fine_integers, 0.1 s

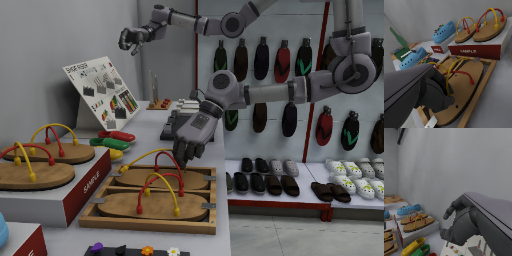R 665 21 314, -11 73 -68, 70 54 47, 11, tips 15 28 124, 22 65 125, 5 43 74, -11 40 66, -27 38 59. L 353 370 61, 20 -3 -98, -34 -94 -4, 3, tips 16 -38 124, 21 -57 125, 5 -56 125, -12 -43 56, -28 -40 51. Base. Camera 164 1001 390, 24 -91 -34, -97 -25 0
66529,2115,31424,-9188,-23880,-9784,1051,1482,2841,12386,2201,6450,12548,500,4335,7403,-1131,4006,6557,-2705,3762,5936,35334,36997,6128,-30718,5475,-3237,314,1598,-3842,12363,2129,-5674,12508,500,-5637,12530,-1181,-4329,5609,-2781,-4047,5085,0,0,0

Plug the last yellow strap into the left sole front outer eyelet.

66530,2117,31424,-9188,-23878,-9784,1057,1474,2853,12385,2244,6462,12504,500,4353,7347,-1148,4004,6568,-2706,3761,5945,35342,36997,6144,-30712,5479,-3244,0,1759,-5560,11706,2028,-4754,12170,500,-4765,12075,-1172,-4338,5611,-2744,-3977,5064,3,10,0
